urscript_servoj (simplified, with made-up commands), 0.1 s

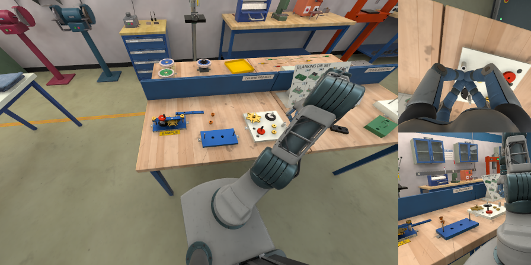R joints 68 -12 28 85 0 67 -107, 364 -516 104, 0 0 -100, 63 78 0, 4, tips 0 -12 151, 10 0 150, 0 10 150, -10 0 149. Torso joints 580. Base. Camera 11 144 683, 58 -15 -80, -25 -97 0
servoj([1.1867, -0.2043, 0.4968, 1.4782, -0.0029, 1.1631, -1.8678])
rq_move(249)
set_thumb([0.000, -0.012, 0.151])
set_index([0.010, 0.000, 0.150])
set_middle([0.000, 0.010, 0.150])
set_ring([-0.010, 0.000, 0.149])
set_torso([0.580])
set_base([0.000, 0.000, 0.0000])

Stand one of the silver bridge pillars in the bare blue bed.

rq_move(204)
set_thumb([0.000, -0.025, 0.158])
set_index([0.026, 0.000, 0.158])
set_middle([0.000, 0.026, 0.158])
set_ring([-0.026, 0.000, 0.158])
set_base([0.000, 0.000, 0.0002])
